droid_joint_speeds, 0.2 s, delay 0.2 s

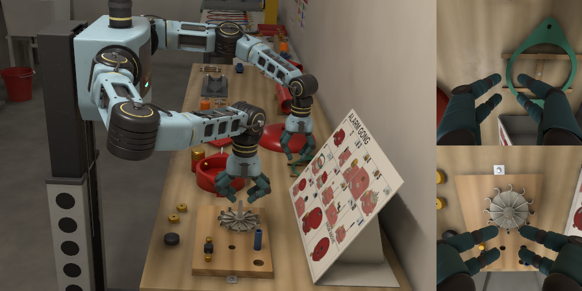R joints 77 75 -88 122 81 -83 47, 394 -293 93, 0 0 -100, 100 0 0, 26, tips 19 -21 109, 19 21 109, -19 21 109, -19 -21 109. L joints 90 8 -112 55 -77 72 45, 575 63 63, 0 0 -100, 100 1 0, 24, tips 19 20 131, 19 -20 131, -19 -20 131, -19 20 131. Torso joints 771. Base. Camera 335 -1371 733, 0 91 -41, 100 2 4

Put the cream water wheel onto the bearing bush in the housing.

[-0.14, -0.06, -0.06, -0.08, -0.13, 0.15, 0.01, 0.76, 0.000, 0.000, 0.000, 0.000, 0.000, 0.000, 0.000, 0.000, 0.000, 0.000, 0.000, 0.000, 0.00, 0.00, 0.00, 0.01, 0.00, 0.00, 0.00, 0.79, 0.000, 0.000, 0.000, 0.000, 0.000, 0.000, 0.000, 0.000, 0.000, 0.000, 0.000, 0.000, 0.000, 0.000, 0.000, 0.00]
